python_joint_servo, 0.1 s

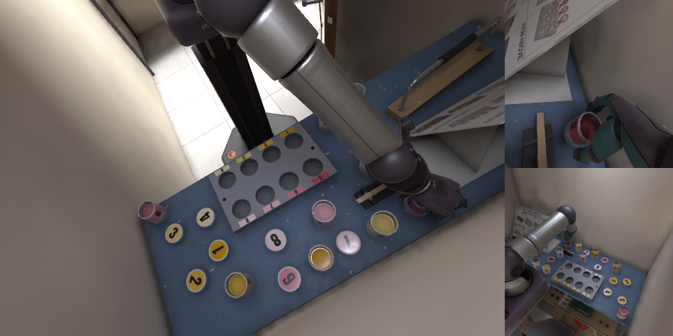R joints 1 85 25 58 15 14 -67, 687 209 62, 0 0 -100, 66 75 0, 70, tips 15 4 125, 24 90 126, 7 89 125, -10 41 66, -21 39 59. Torso joints 876. Base. Camera 733 -88 697, -47 -2 -88, 43 87 -25
arm.servo_j([0.023, 1.485, 0.441, 1.005, 0.265, 0.249, -1.167])
arm.gripper.move(0.070)
arm.move_thumb(0.015, 0.004, 0.125)
arm.move_index(0.024, 0.090, 0.126)
arm.move_middle(0.007, 0.089, 0.125)
arm.move_ring(-0.010, 0.041, 0.066)
arm.move_little(-0.021, 0.039, 0.059)
torso.move(0.876)
base.move(0.000, 0.000, 0.000)

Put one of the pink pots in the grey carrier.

arm.servo_j([0.024, 1.485, 0.441, 1.007, 0.265, 0.248, -1.167])
arm.gripper.move(0.067)
arm.move_thumb(0.015, 0.006, 0.125)
arm.move_index(0.024, 0.089, 0.126)
arm.move_middle(0.007, 0.087, 0.125)
arm.move_ring(-0.011, 0.041, 0.066)
